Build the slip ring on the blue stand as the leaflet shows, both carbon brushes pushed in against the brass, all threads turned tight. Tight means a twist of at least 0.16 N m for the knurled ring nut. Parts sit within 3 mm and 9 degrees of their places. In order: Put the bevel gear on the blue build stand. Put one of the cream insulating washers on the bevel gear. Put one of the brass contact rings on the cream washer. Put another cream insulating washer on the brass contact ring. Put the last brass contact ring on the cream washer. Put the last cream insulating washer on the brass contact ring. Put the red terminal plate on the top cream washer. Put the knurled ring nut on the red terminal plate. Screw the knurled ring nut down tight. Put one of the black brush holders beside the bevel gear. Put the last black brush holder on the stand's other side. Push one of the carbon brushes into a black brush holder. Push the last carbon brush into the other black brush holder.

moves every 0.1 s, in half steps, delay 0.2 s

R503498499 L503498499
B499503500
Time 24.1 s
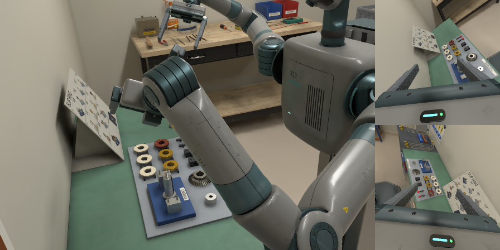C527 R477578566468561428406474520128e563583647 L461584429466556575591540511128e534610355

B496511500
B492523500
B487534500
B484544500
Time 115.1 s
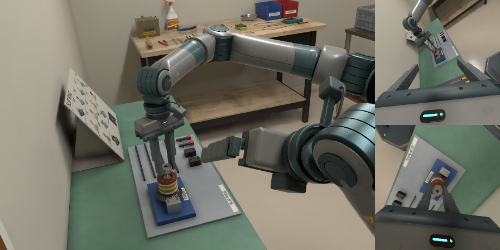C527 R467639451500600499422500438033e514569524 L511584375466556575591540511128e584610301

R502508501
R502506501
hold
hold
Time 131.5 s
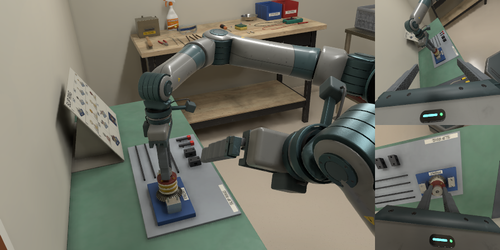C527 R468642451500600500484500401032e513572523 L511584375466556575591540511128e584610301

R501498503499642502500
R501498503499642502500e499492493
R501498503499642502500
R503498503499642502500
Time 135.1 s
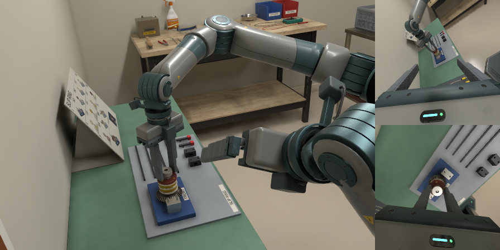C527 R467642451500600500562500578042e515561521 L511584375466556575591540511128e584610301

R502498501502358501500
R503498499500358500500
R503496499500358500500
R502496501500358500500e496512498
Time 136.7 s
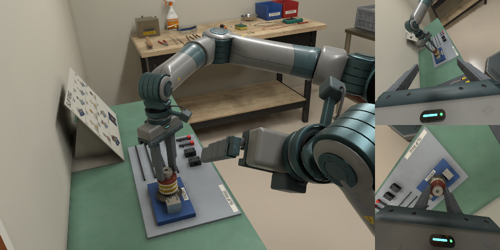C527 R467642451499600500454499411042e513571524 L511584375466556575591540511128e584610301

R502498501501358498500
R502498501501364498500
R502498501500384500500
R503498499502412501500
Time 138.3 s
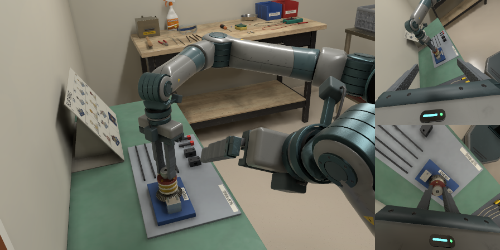C527 R467642451499600500574500433032e513574524 L511584375466556575591540511128e584610301

R502498501500566500490e499492493
R502498501500606500500
R502498501500630500500
R502498501500638500500
R502498501500642500500e501488494
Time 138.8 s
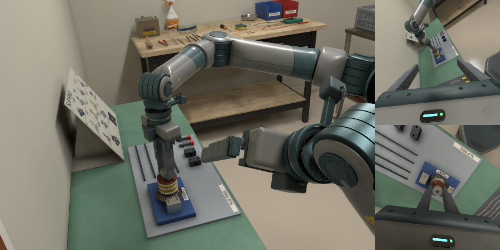C527 R467642451500600500552500415032e513573523 L511584375466556575591540511128e584610301

R502498501499642502500
R502498501499642502500
R502498501499642502500
R502498501497642501500e499490493
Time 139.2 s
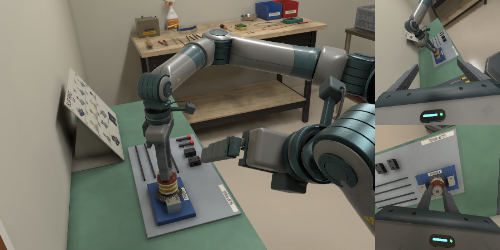C527 R467642451500600500466500406032e513571523 L511584375466556575591540511128e584610301

R502498501497642501500
R502498501499642502500
R504498502500642500500
R504498502500642500500e500488491
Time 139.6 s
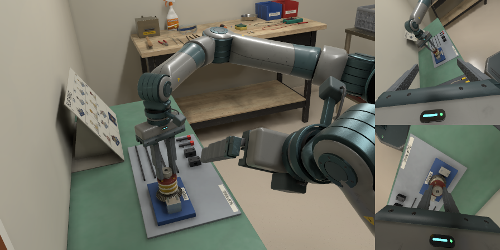C527 R467642451500600500413500451032e513570523 L511584375466556575591540511128e584610301

R504498502500642500500
R504498502500642500500
R504498502500642500500
R504498502500642500500e500486491
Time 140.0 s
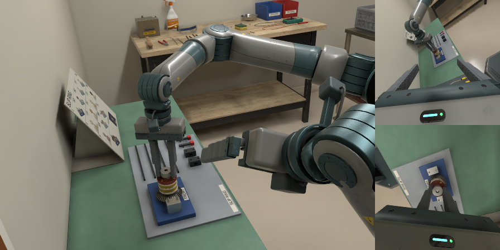C527 R467642451500600500404500529032e514568523 L511584375466556575591540511128e584610301

R504498502500642500500
R504498502500640500500
R504498502500640500500
R504498502500642500500e501484489
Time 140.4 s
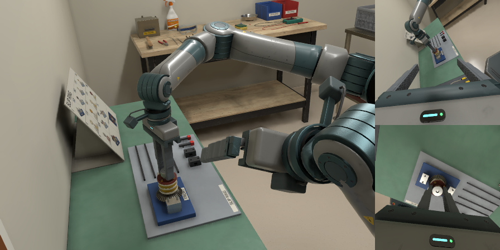C527 R467642451500600500464500593032e514565522 L511584375466556575591540511128e584610301

R504498502499642502500
R504498502499642502500
R504498502500642500500
R504498500500642500500e500482485
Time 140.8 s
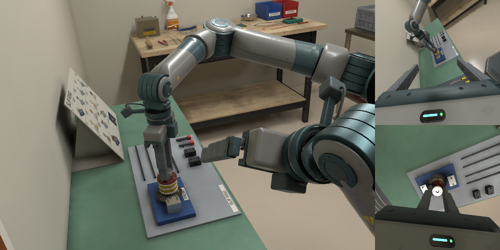C527 R467643451500600500543500590032e515562522 L511584375466556575591540511128e584610301

R504498500500642500500
R504498500500642500500
R504498502500628500500
R504498502500604500500
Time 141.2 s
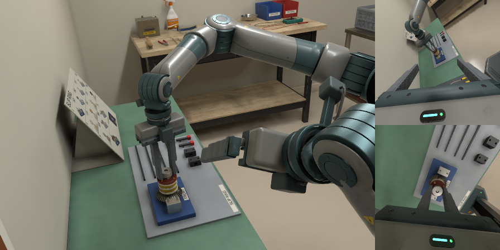C527 R467643451500600500595500532032e515559520 L511584375466556575591540511128e584610301

R502498501500570500510
R502498501500538500500
hold
R503498499
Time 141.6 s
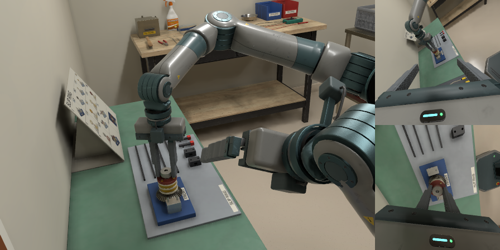C527 R467643451500600500598500479042e516558520 L511584375466556575591540511128e584610301

hold
hold
hold
R503496499500454500500e498502495
R503496499500410500500
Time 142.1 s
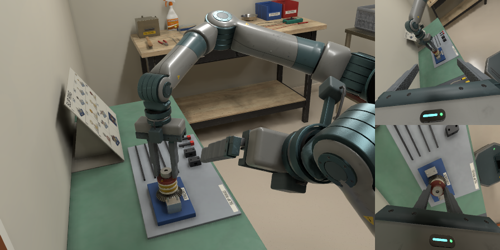C527 R467643451500600500596500472042e516558520 L511584375466556575591540511128e584610301

R503496499500374500500
R502498501500364500500
R502500501500360500500
R502500501500360500500e494520499
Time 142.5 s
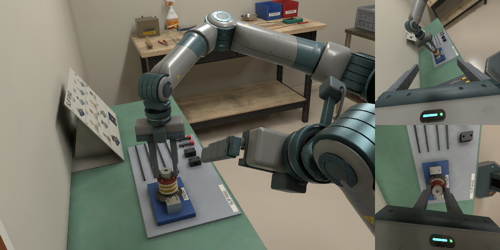C527 R467642451500600500599500511042e515559520 L511584375466556575591540511128e584610301

R504498502502358501500
R503498499499358502500
R503498499500358500500
R503498499500358500500e495514496
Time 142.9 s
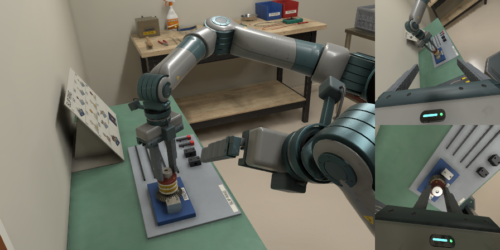C527 R467643451500600500562500579042e515562521 L511584375466556575591540511128e584610301

R502498501502358501500
R503496499500358500500
R503496499500358500500
R504498500500360500500
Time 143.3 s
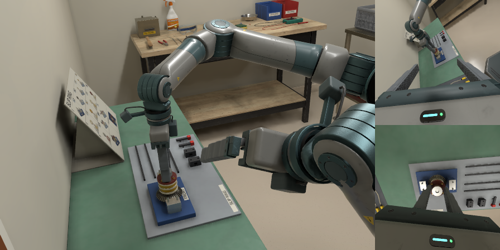C527 R467643451500600500485500599042e514564522 L511584375466557575591540511128e584610301

R502498501500360500500e496514498
R502498501500360500500
R502498501500358500500
R503498499500358500500
